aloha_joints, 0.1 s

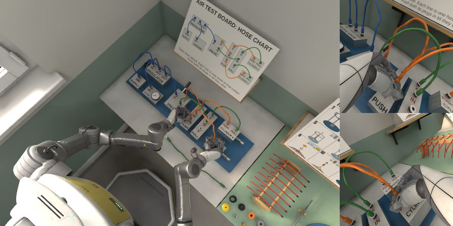R joints 4 19 -37 104 -37 -58 136, 613 -170 825, 72 45 -53, 50 -86 -5, 0, tips 18 41 121, 20 63 123, 7 48 68, -11 46 60. L joints 21 17 -56 93 -27 -56 142, 637 -8 809, 51 -66 -55, -74 -66 12, 0, tips 18 -39 122, 19 -63 123, 7 -49 67, -11 -47 60. Torso joints 757. Base. Camera 329 -218 2036, 20 24 -95, 61 -79 -7
[0.360, 0.299, -0.970, 1.615, -0.463, -0.982, 2.476, 0.00, 0.018, -0.039, 0.122, 0.019, -0.063, 0.123, 0.007, -0.049, 0.067, -0.011, -0.047, 0.060, 0.062, 0.330, -0.639, 1.807, -0.641, -1.009, 2.381, 0.00, 0.018, 0.041, 0.121, 0.020, 0.063, 0.123, 0.007, 0.048, 0.068, -0.011, 0.046, 0.060, 0.757, 0.000, 0.000, 0.000]

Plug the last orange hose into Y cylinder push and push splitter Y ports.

[0.332, 0.309, -0.979, 1.572, -0.626, -0.881, 2.562, 0.00, 0.018, -0.052, 0.117, 0.021, -0.051, 0.117, 0.007, -0.048, 0.068, -0.011, -0.047, 0.060, 0.062, 0.328, -0.639, 1.801, -0.643, -1.007, 2.383, 0.00, 0.021, 0.067, 0.108, 0.024, 0.038, 0.108, 0.007, 0.048, 0.068, -0.011, 0.046, 0.061, 0.756, 0.000, 0.000, 0.000]
